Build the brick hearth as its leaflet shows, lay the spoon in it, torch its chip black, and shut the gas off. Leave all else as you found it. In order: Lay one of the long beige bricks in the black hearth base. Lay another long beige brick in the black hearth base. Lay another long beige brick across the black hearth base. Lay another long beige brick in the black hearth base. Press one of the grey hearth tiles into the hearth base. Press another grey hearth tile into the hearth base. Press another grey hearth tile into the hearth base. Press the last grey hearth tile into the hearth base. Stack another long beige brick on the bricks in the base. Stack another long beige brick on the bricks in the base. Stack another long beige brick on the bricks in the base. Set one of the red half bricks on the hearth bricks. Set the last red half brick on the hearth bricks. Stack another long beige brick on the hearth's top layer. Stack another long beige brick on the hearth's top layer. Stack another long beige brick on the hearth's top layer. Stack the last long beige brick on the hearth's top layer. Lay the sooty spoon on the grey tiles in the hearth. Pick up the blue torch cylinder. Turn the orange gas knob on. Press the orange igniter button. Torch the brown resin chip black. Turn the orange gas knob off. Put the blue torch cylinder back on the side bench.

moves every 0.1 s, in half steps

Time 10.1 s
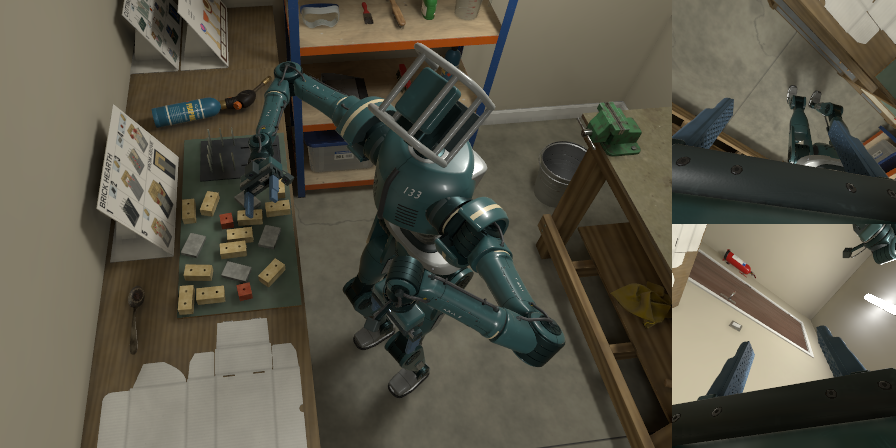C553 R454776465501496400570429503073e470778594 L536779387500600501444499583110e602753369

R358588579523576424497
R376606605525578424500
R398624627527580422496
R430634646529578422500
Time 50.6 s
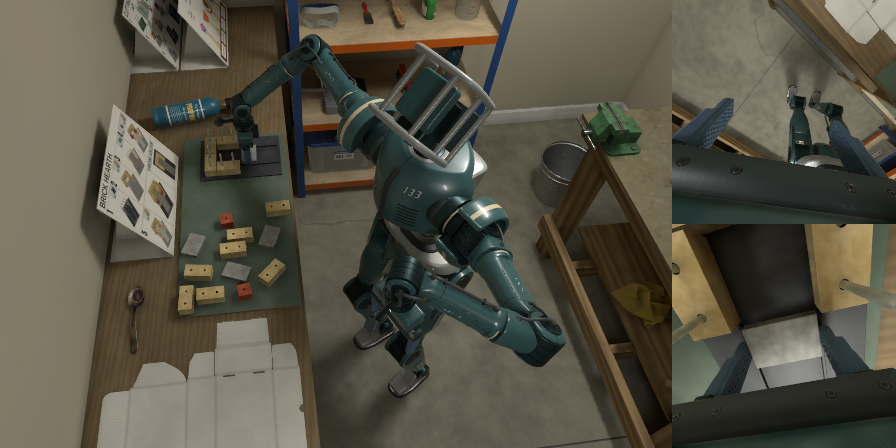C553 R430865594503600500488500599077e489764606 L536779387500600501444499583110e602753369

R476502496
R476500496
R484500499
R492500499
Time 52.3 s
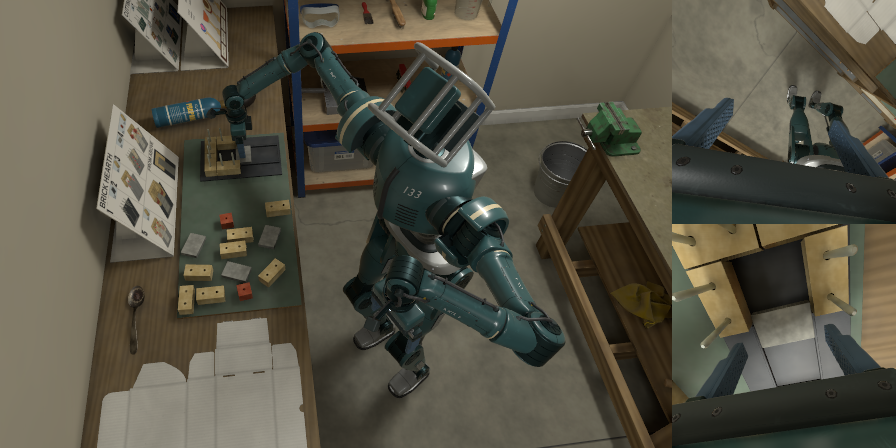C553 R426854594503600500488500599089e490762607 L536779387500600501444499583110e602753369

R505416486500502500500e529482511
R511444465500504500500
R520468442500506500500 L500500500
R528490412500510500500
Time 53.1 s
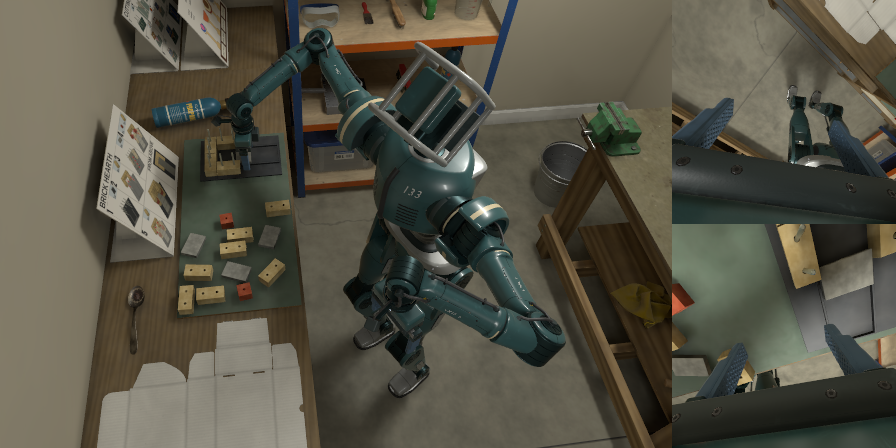C553 R436839563502600500501500600089e492761607 L536779387500600501444499583110e602753369

R537510381500514502500
R537510383498514500500
R537510383498514500500
R537508383500516500500
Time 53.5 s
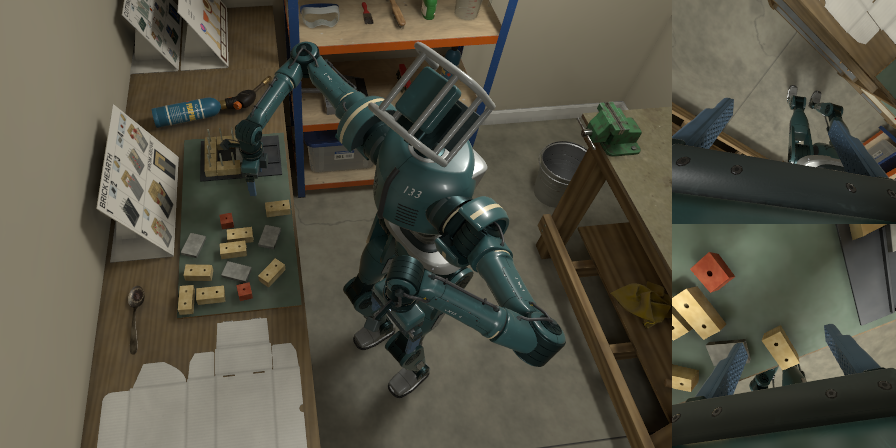C553 R444841538501600500511500599089e481770602 L536779387500600501444499583110e602753369

R537508383500516502500
R537508385498514502500
R534508395498512500500e439562424
R526506420500510500500
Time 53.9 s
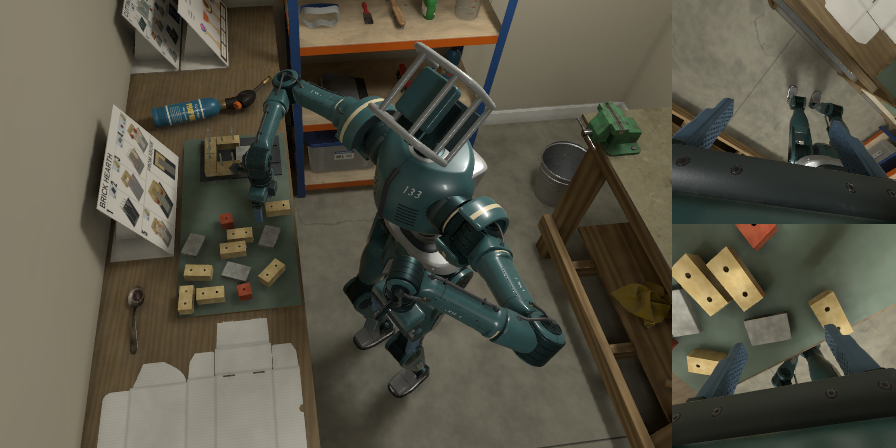C553 R452843514500600500521500598089e467786588 L536779387500600501444499583110e602753369

R515504449500506502500
R508502477
hold
hold
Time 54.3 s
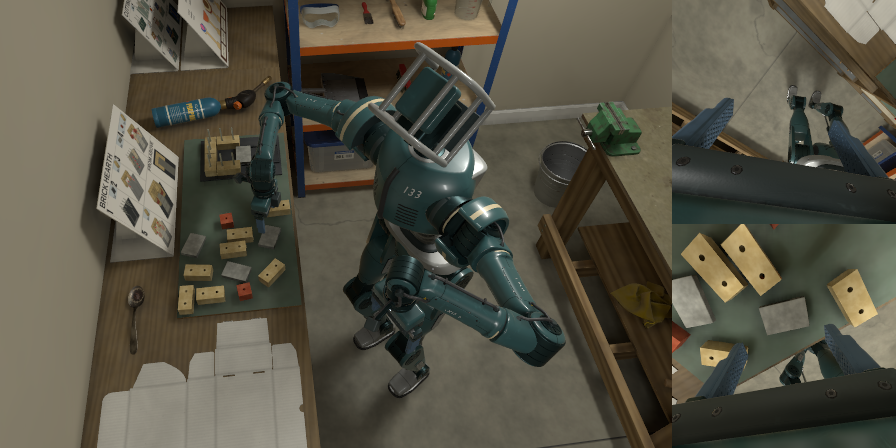C553 R454843507499600500524500597089e463789582 L536779387500600501444499583110e602753369

hold
R502516500500500498500
R502534500
R500558500
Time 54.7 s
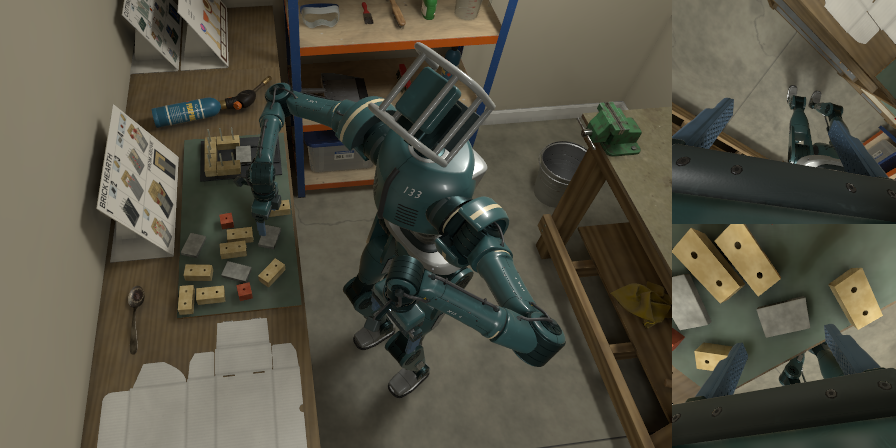C553 R454848507500600500523500597089e463790582 L536779387500600501444499583110e602753369

R500576502
R502580502500498498500
R500572500
R500552500
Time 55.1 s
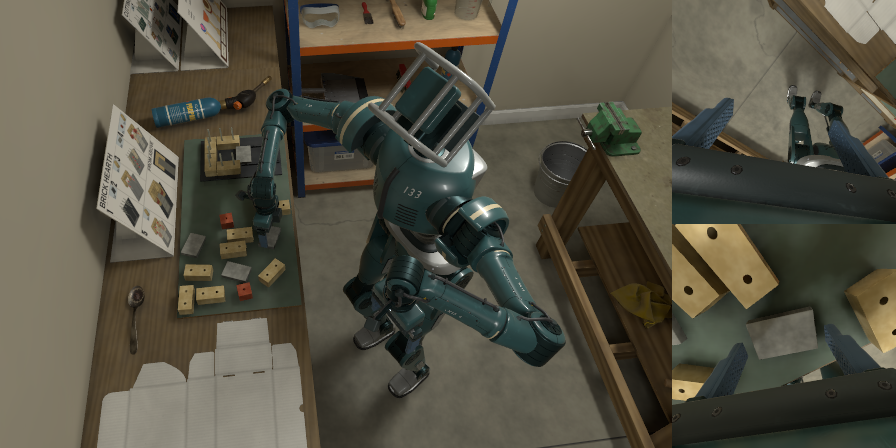C553 R454862508501600501523499597089e464796581 L536779387500600501444499583110e602753369

R500534500
R500518500
hold
hold
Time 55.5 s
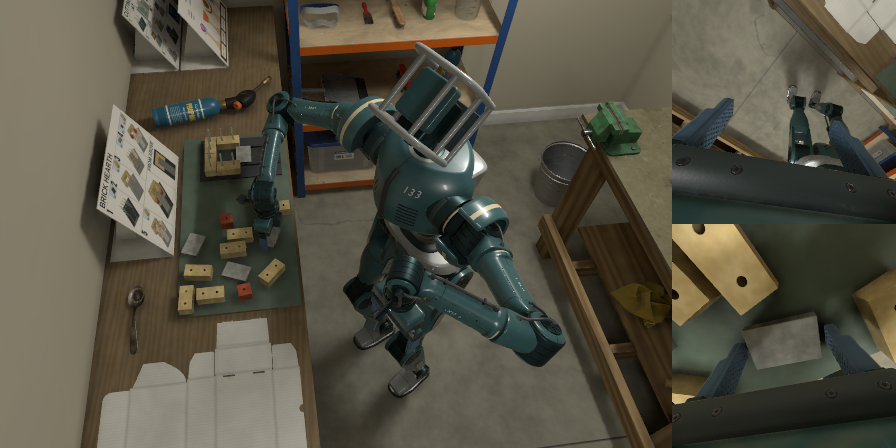C553 R454867508501600501523499597089e465797581 L536779387500600501444499583110e602753369

R500498500500500500478
hold
hold
hold
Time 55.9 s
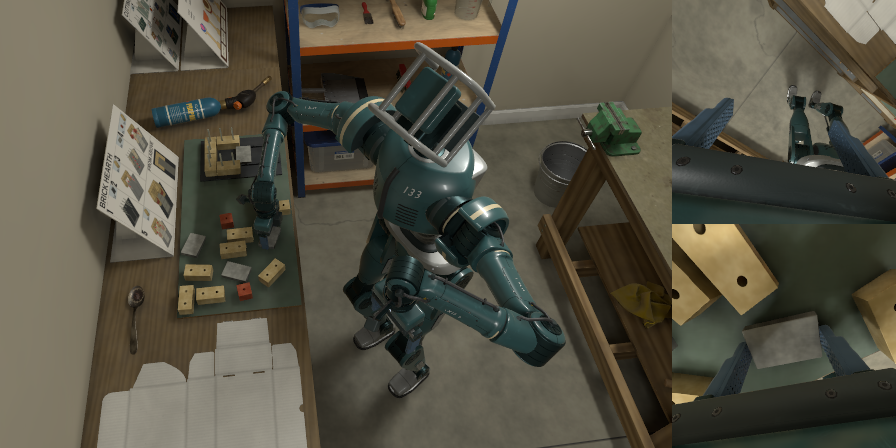C553 R454867508501600501523499597077e465797581 L536779387500600501444499583110e602753369

hold
hold
R500480500
R500460502
R499444512
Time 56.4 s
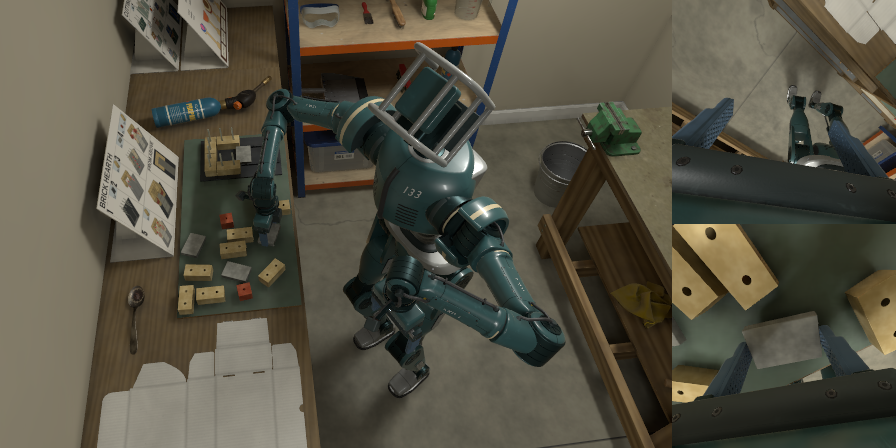C553 R454862508501600500523499597077e464796582 L536779387500600501444499583110e602753369

R497442530500496500500
R490456559500492500500
R486478589500490500500
R483494613500488500500
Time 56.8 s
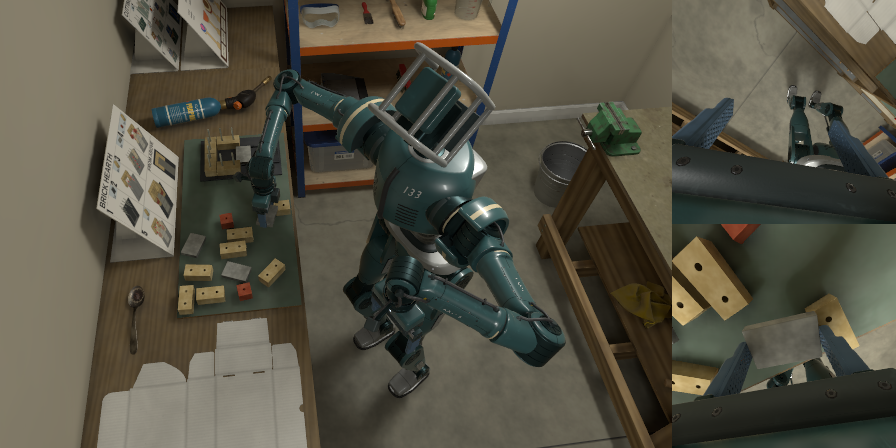C553 R452854522501600500517500599077e470785592 L536779387500600501444499583110e602753369

R480498627502486500500
R480500631502486500500
R478502630500486498500
R478502632500484498500e563428532
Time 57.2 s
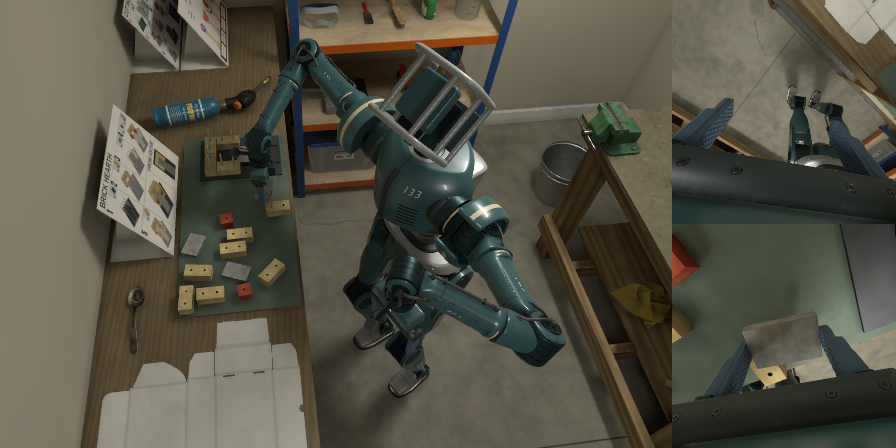C553 R447855550502600500507500600077e484766604 L536779387500600501444499583110e602753369

R478500632502484500500
R480500631502484502500
R480502631500484500500
R480500629500486500500
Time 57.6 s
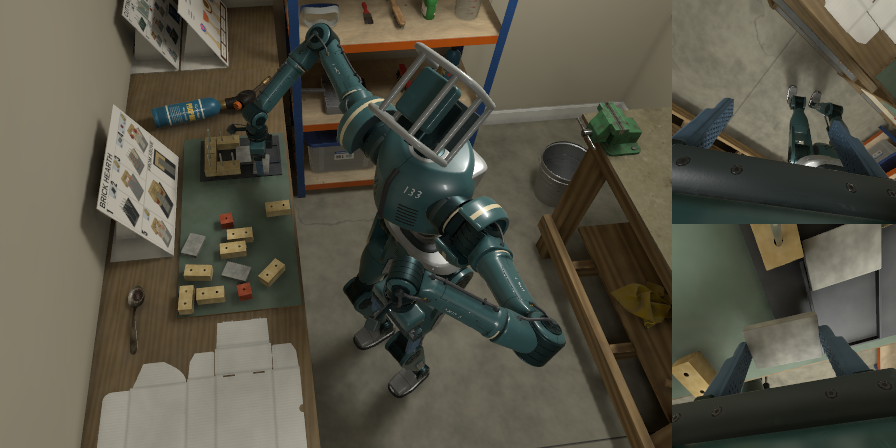C553 R443855578501600500495500600077e494755608 L536779387500600501444499583110e602753369

R481500621502486500500
R485500593502488500500
R490500559
R495500528
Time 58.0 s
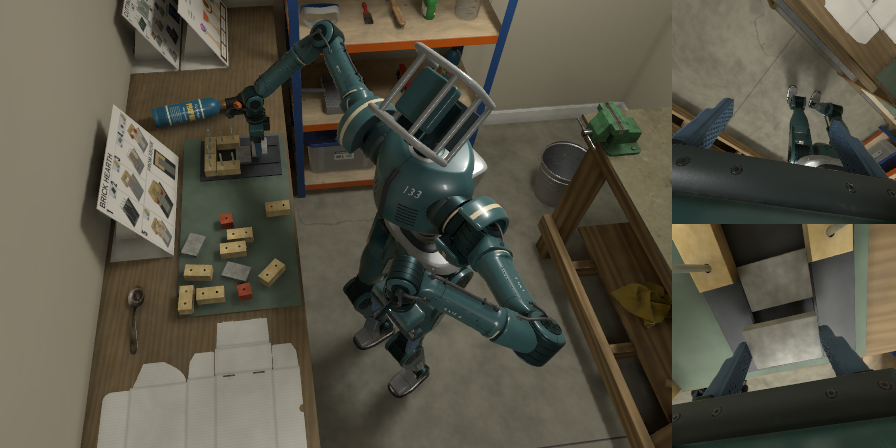C553 R440855595501600500489500599077e498753608 L536779387500600501444499583110e602753369

R499500508500498500500
hold
R500498500
hold
R500500500
R500506498498500500500
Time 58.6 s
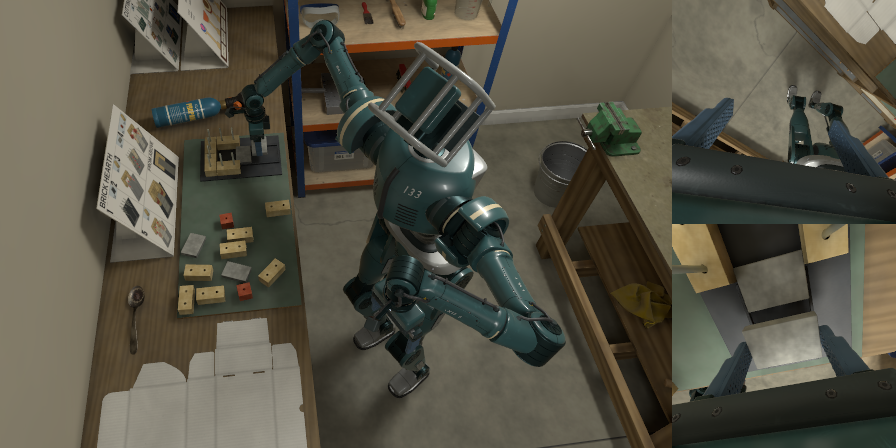C553 R440855595501600500488500599077e498753608 L536779387500600501444499583110e602753369

R500512498494500497500
R498516498490500497500
R498518500488500499500
R498520500488500499500
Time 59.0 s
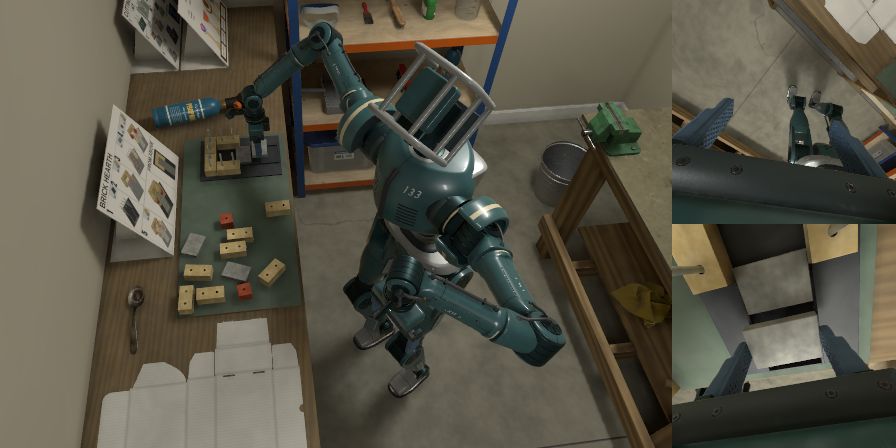C553 R440858595503600494488506599077e497756609 L536779387500600501444499583110e602753369

R498520500488500499500
R500520498
R500520500
R500512504
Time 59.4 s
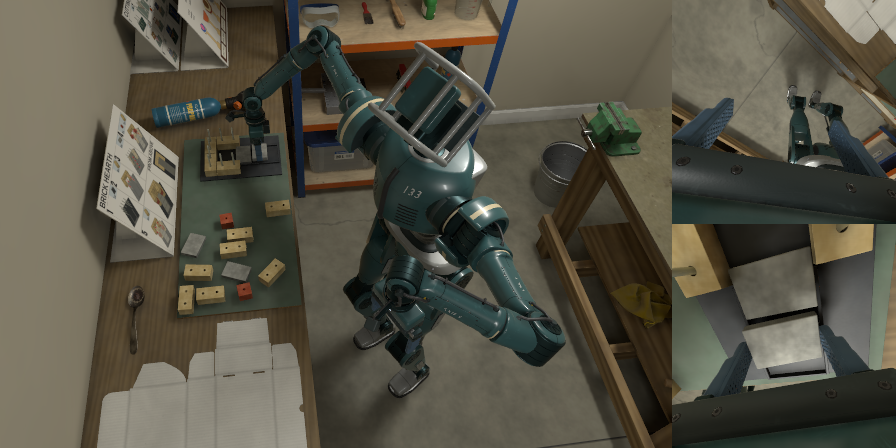C553 R439863595503599489488512599077e495758609 L536779387500600501444499583110e602753369

R499504506502500500500
R500502504508500501500
R500504502514500501500
R500506500516500501500
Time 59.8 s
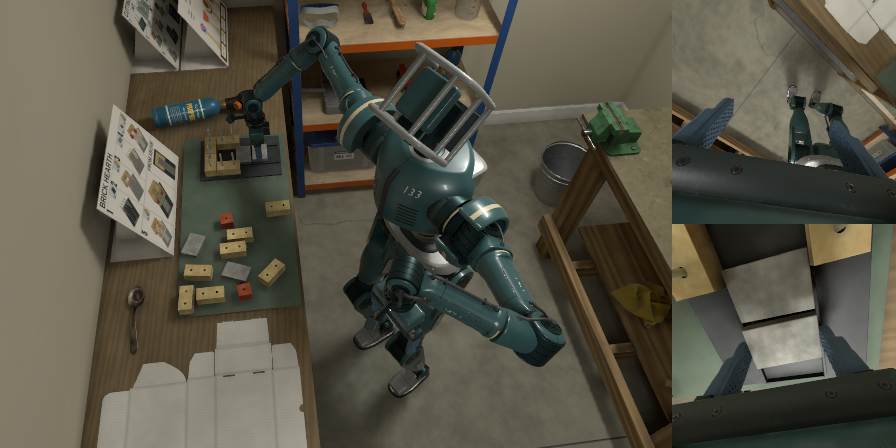C553 R439864596503600494488506599077e494758608 L536779387500600501444499583110e602753369

R496506500514500501500
R484504499
R468502497502500500500
R456500496
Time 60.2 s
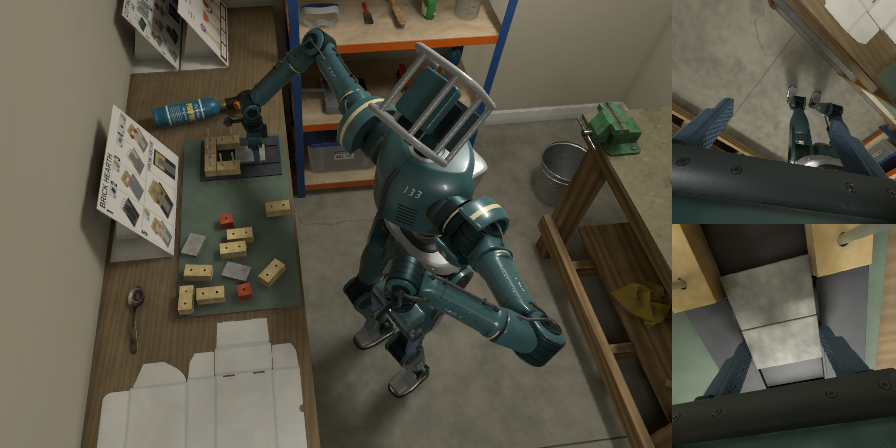C553 R437865595503600500488500599077e491760607 L536779387500600501444499583110e602753369

R452498496
R458500496
R464500497
R476500498
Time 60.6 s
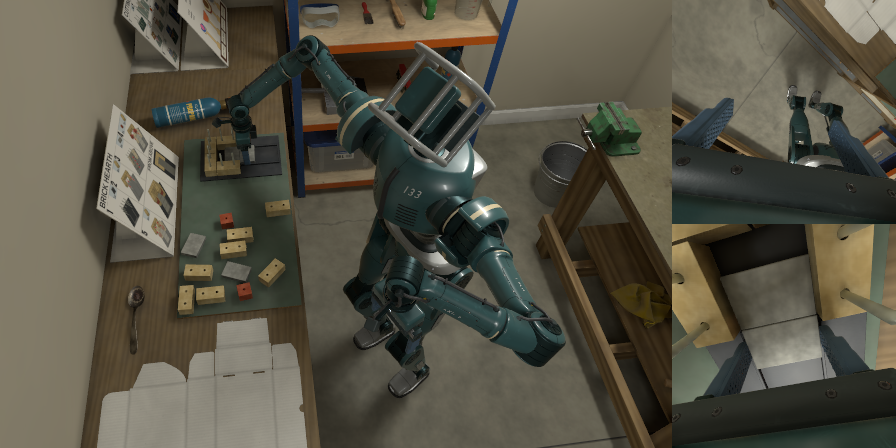C553 R428865594503600500488500599077e487765606 L536779387500600501444499583110e602753369

R484502499
hold
R496500502
hold
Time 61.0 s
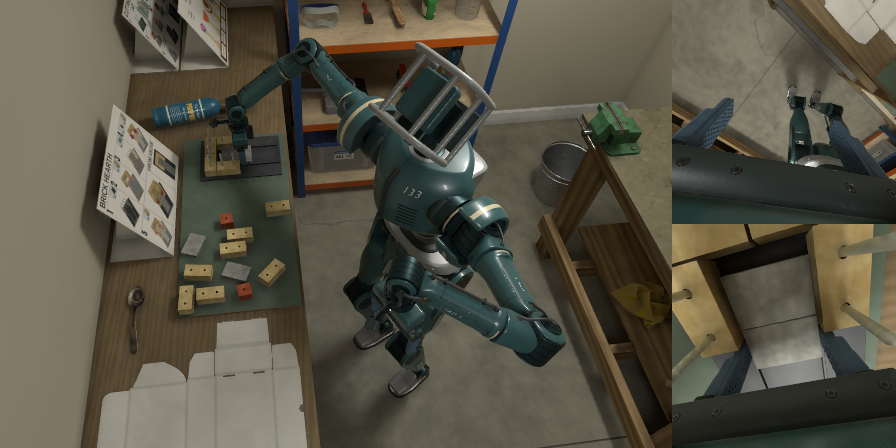C553 R426865594502600500488500599077e486766605 L536779387500600501444499583110e602753369

hold
hold
R500502502500500500512
hold
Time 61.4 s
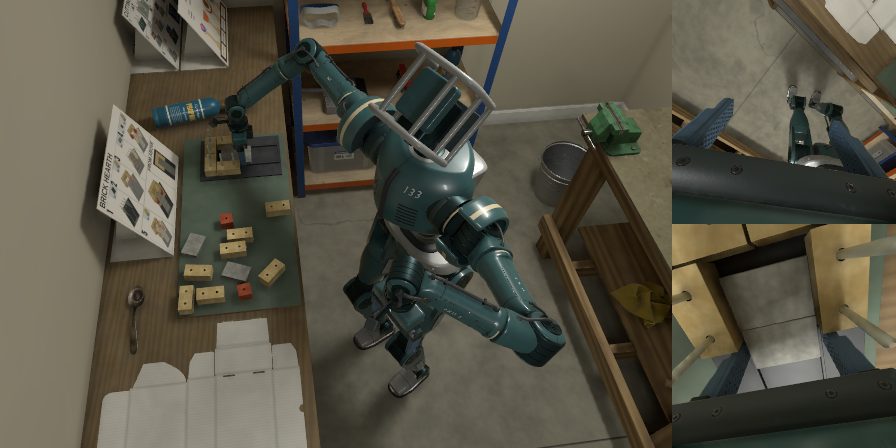C553 R425865594502600500488500599083e485766605 L536779387500600501444499583110e602753369

hold
hold
R502494498
R502478498
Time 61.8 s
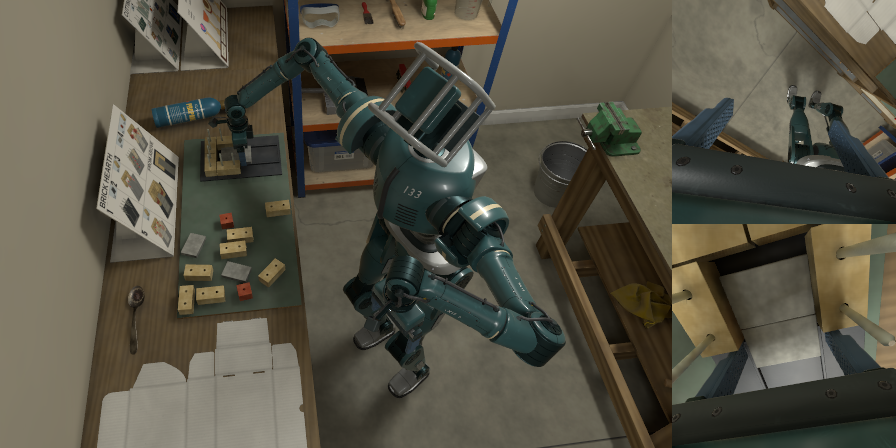C553 R426864594503600500488500599089e486766605 L536779387500600501444499583110e602753369

R500448500
R500414500
R500400496e535472513
R503406490500498500500
